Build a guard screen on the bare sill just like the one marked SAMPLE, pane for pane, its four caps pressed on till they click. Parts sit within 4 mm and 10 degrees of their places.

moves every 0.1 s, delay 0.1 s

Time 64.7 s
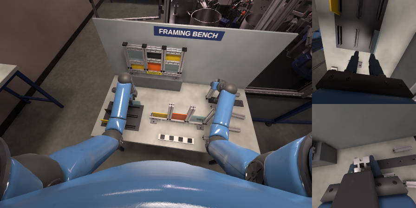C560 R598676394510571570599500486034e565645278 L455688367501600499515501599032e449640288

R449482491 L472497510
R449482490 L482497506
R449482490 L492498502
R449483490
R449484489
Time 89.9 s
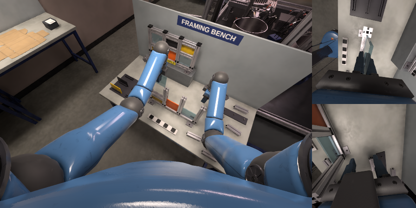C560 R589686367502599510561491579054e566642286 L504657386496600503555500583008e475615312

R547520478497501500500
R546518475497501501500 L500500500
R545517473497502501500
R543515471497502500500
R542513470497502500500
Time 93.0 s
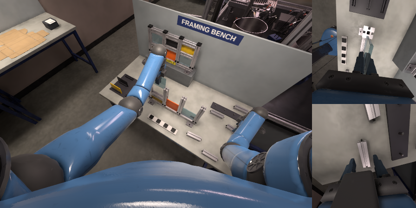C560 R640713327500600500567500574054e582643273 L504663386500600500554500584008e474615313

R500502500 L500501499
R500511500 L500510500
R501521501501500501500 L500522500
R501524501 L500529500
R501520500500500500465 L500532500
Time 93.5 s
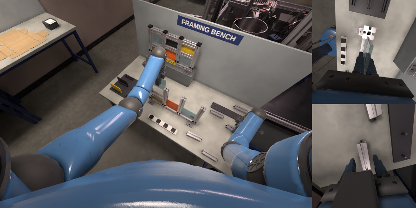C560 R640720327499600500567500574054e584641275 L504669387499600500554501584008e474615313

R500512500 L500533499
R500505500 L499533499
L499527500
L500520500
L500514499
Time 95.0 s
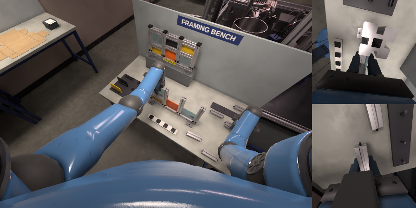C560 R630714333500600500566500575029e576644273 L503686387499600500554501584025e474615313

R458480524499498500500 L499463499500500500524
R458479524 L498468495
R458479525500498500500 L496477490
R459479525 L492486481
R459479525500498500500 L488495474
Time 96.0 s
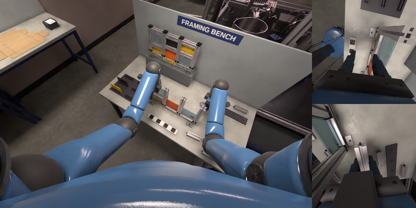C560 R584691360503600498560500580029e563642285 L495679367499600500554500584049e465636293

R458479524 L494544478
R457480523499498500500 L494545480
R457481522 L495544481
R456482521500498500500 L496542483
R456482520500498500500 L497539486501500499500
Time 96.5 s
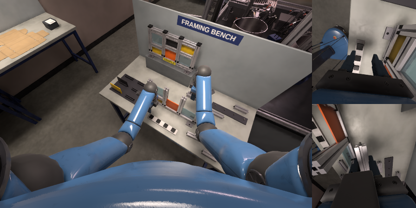C560 R560680373504600497558500582029e554636297 L492704355499600499554501584049e461643281

R457483520500498500500 L499529491
R461485518 L500518496
R471488513500499500500 L500508499
R482492508 L500502500
R491496504
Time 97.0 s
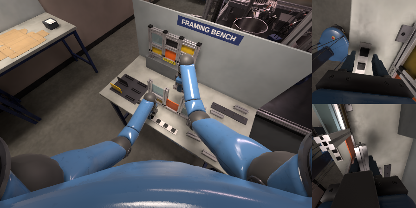C560 R540672382504600497555500583029e547629306 L492716352500600500554500584049e461643279

hold
hold
hold
L500508500
L500515500499501500500
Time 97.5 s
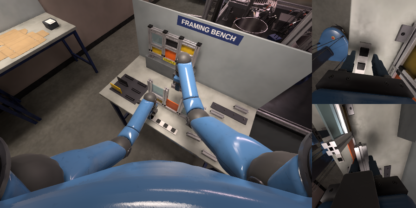C560 R538672383504600497555500583029e546629307 L491716352500600500554500584049e461643280

L500516500
L500513500500500500469
L500508500
L500504500
hold
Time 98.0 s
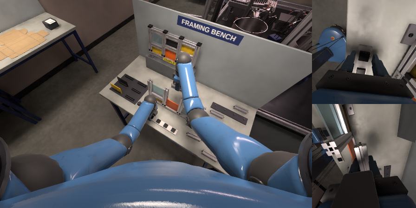C560 R538672383504600497555500583029e546629306 L491723352500600499555500584049e462642282

hold
hold
R498498501
R490491507
R480484512 L500498499
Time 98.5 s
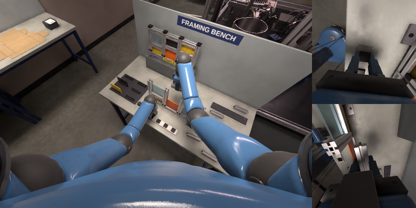C560 R537671383504600497555500583029e545627308 L491723353500600500555500584029e462642282

R467480512 L500489499
R457478509 L499479500
R451479503 L497473501
R450483498 L492471501
R458489496 L481468503
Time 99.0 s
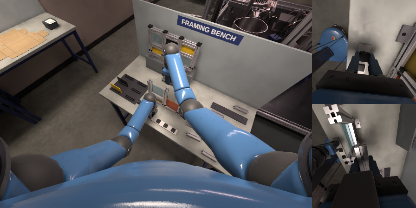C560 R516661388505600497555500583029e534618314 L491714353500600500555500584029e460644279

R468494496 L471465506
R481504497 L468465507
R493511499 L469468507
R499509500 L475477505
R501503500 L483486503
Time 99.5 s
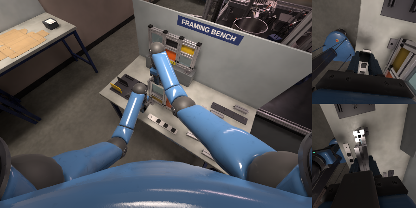C560 R504662386504600497555500583029e529616314 L475696356501600500555500584029e455644279

L492494501
L498498500
hold
hold
R500502499500499500500
R500505499
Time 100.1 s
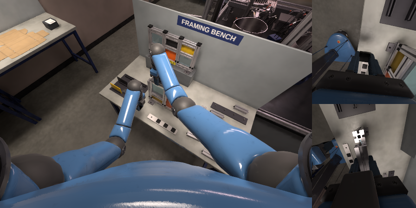C560 R504662386504600497555500583029e529617314 L472693356500600500555500584029e454644279

R500505499
R499504499
R498503500
R498502501
R499502501501500501500
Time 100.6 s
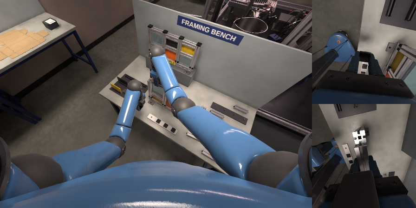C560 R503665386504600497554500584029e529616314 L472693356500600500555500584029e454644279

R500503500501500502500
R501506499502500503500
R502507498502500503500
R501504498
R500501500
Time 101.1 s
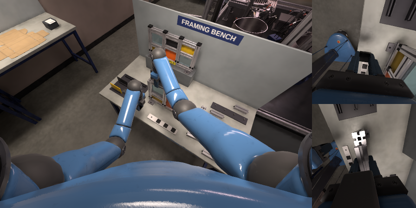C560 R504668386500600500555500584029e531620312 L472693356500600499555500584029e454644279

hold
hold
R500504499
R500509499
R500510499
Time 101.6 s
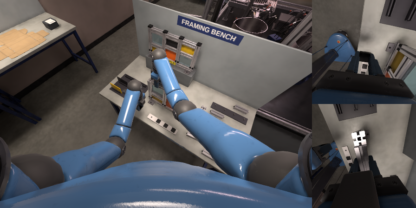C560 R504670386500600499554500584029e531620312 L472694356500600500555500584029e454644279

R500507500501500500516
hold
R500499499
hold
R500499500
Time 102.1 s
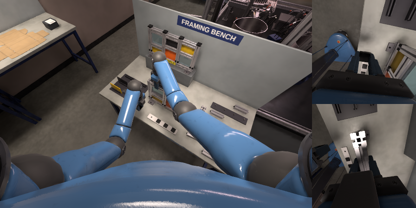C560 R503672386500600500555500584033e531620311 L472693356500600500555500584029e454644279

hold
R500497500500500500509 L501498501
R500487500 L505491509
R501476500 L509482517
R508474499 L510471524
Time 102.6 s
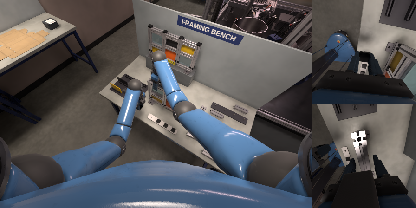C560 R503668386500600500554500584054e531620312 L473691359500600500555500584029e456642284

R518479498 L509463528
R532488497 L508459530
R544496496 L508460529
R550503495 L512463531
R550509493499499500500 L516467534
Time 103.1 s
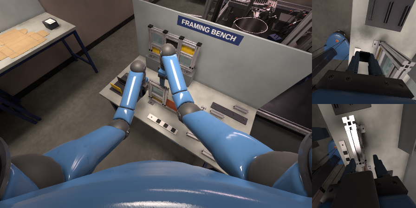C560 R520661385500600501555500584054e540625309 L478670375500600499555500584029e461630302

R550514492 L520473537501500500500
R549517492 L522479537
R548519491 L519486530
R547520489 L515494521
R546521488 L508504511
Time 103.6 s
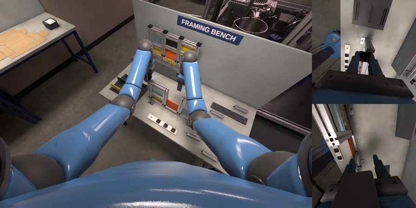C560 R547670380500600499554501584054e552632302 L488659393500600499555501584029e467611318

R545522488 L502511503
R544524487 L500509499
R544524486 L500504499
R544525486
R543526486 L500500500
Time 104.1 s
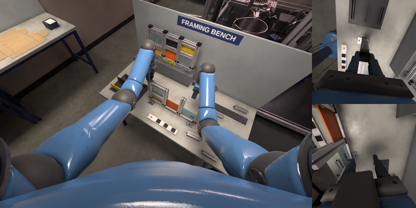C560 R572683374500600500554501584054e562637295 L490662395500600500555500584029e468610319

R543526485
R543525486
R543526485
R542526485
R542526486
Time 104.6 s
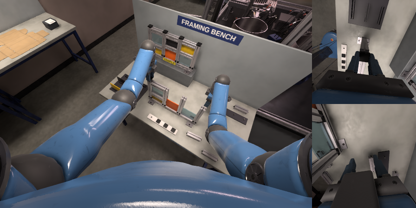C560 R597698365499600499554501584054e571638290 L490662395500600500555500584029e468610319

R542525486501499499500
R539523487
R532520490
R520516494
R509513497
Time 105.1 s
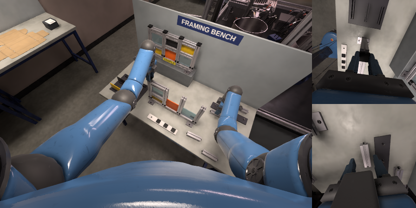C560 R617711359500600500553500585054e579636291 L490662395500600500555500584029e467610319

hold
R500501500
hold
hold
hold
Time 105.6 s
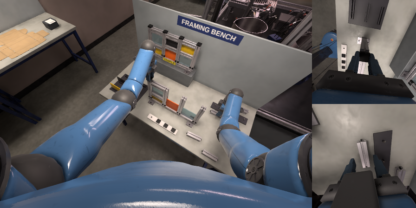C560 R618714359500600500553500585054e579636291 L490662395500600500555500584029e468610319

hold
R500499501
hold
hold
R500500500
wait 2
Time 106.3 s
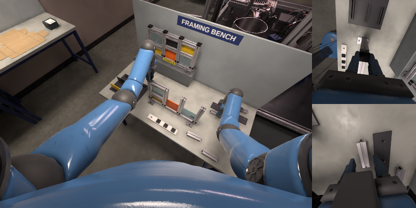C560 R618714359500600500553500585054e580635292 L490662395500600500555500584029e468610319

L500502500
L499504500500500501500
L499504500
L500505499
L500506499
L500506499
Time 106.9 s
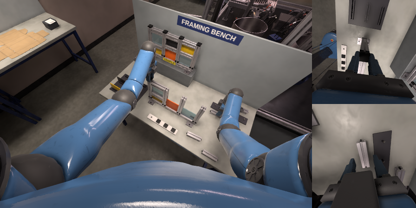C560 R618714359500600500553500585054e580635292 L490665395499600500555500584029e468610319

L500507500
L500508500
L499511499
L499514499
L499514500
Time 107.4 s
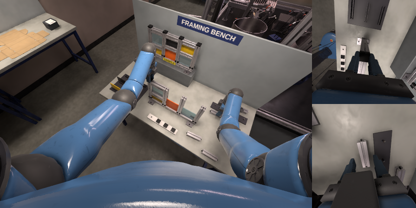C560 R618714360500600500553499585054e580635293 L490667396499600501555500584029e468610320

hold
hold
R500513503499500500500 L499507500500500500516
R500524504 L499501500
R500525503499500501500 L499500501
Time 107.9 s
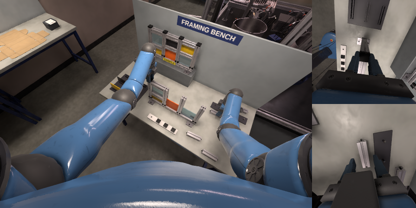C560 R618717360500600500553500585054e581633295 L490666396500600500555500584029e468611319

R501520501500501501464 L500500500
R501511499500501500500
R500504499 L500497498500500500487
L498490498
L494485498500498500500
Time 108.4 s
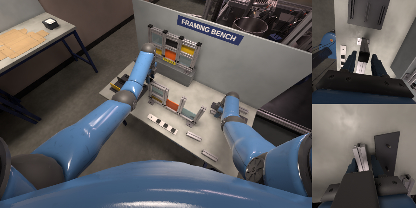C560 R618725360499600499554501584030e584629299 L490666395500600500555500584045e467611319

L481487495500494500500
L467492492500491500500
L457497488499488500500
R499498499 L451502485499487500500
R499489499 L450508484500487500500
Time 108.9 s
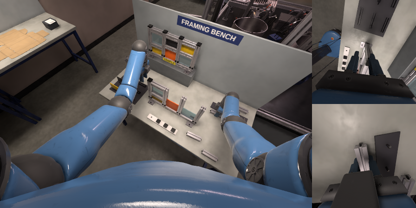C560 R618725359500600499554501584029e583629298 L474661391500600500541500591032e458620313

R498480500 L451512484500487500500
R491478502500498500500 L453516485500488500500
R483480506500497500500 L454519485499489500500
R472478511500496500500 L455522485499489500500
R463474515500495500500 L455524485500489501500
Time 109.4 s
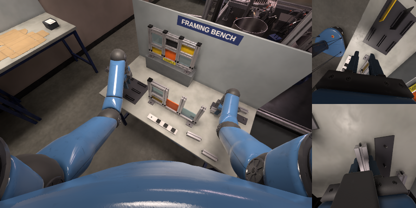C560 R613715362500600499551501586029e576635293 L447669382500600500519500598032e445630304

R460472515500494499500 L455525486500490501500
R460471515500494500500 L456525485500491500500
R461470515499494500500 L457525485500492500500
R462469515499493500500 L457524485500492500500
R462469515500492500500 L456523485500492501500
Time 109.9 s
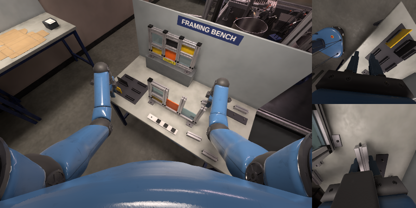C560 R591699370501600499541500591029e567637294 L423684374500600500500500600032e436635296

R462469516500492500500 L456523485500493501500
R462468515500492500500 L455522485500494500500
R462468514500492500500 L455521485500494500500
R461468514500492499500 L456519486501494501500
R461469514500491499500 L460517487501496501500
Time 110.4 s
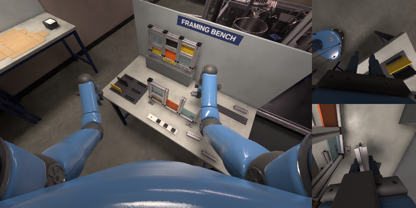C560 R570681378502600499526500597029e559634300 L398696366500600499487501599032e427636292

R461469513500490500500 L470512490500497500500
R460471512499490500500 L481507494
R458473512499490500500 L491503497
R457475512500490499500
R455478511500489499500
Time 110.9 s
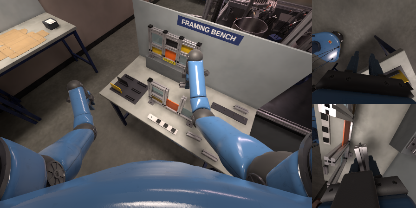C560 R547665385504600499507500600029e549626309 L386701362500600500484500599032e423635291

R454482510500489500500
R454486508500489500500
R457489507500490499500
R468492505501493499500
R480495503501495500500
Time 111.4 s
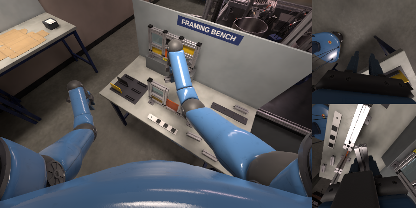C560 R522657390506600500487501599029e537618315 L386701362500600500484500599032e423635291

R491498501
hold
hold
hold
hold
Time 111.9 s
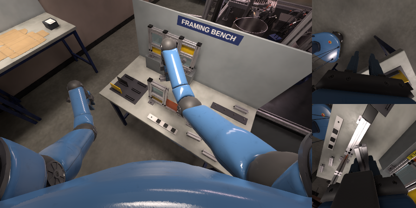C560 R518657391506600501484500599029e535617315 L386701362500600500484500599032e422635291

hold
hold
R500499499
hold
hold
hold
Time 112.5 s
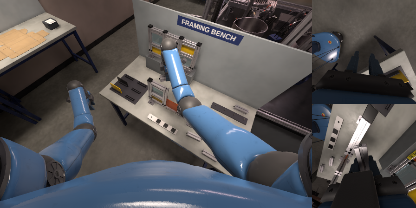C560 R518657391506600501484500599029e535617315 L386701362500600500484500599032e423635291

B500504495
B500511487
B501520477
B501527468
B501533460
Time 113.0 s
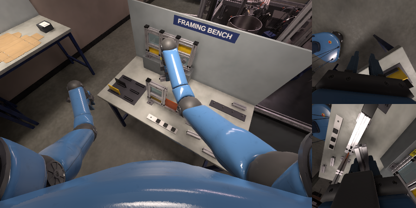C560 R518657391506600501484500599029e534617315 L385701362500600500484500599032e421635291

B502539453
B503545446
B503549441
B503552437
B504554434
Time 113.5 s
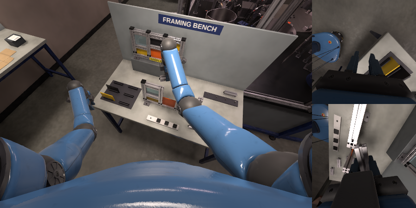C560 R518656391506600501484500599029e535617315 L386701362500600500484500599032e422635292

B504555432
B504555433
B503554435
B503552437
B503549440
